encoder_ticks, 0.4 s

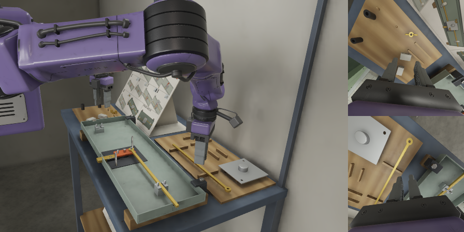R joints 108 42 52 97 81 75 74, 517 -216 90, 0 0 -100, -73 -68 0, 18. L joints 126 84 35 118 -71 -85 -90, 403 382 78, 0 0 -100, 53 -85 0, 45. Torso joints 822. Base. Camera 92 -778 483, 47 80 -36, 87 -49 5
3282,2523,2637,3157,2966,2900,2895,18,3479,2999,2448,3392,1236,1083,1029,45,822,0,0,2048

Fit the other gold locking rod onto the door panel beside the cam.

3248,2521,2652,3044,2983,2916,3217,18,3479,2999,2448,3392,1236,1082,1029,45,822,0,0,2048
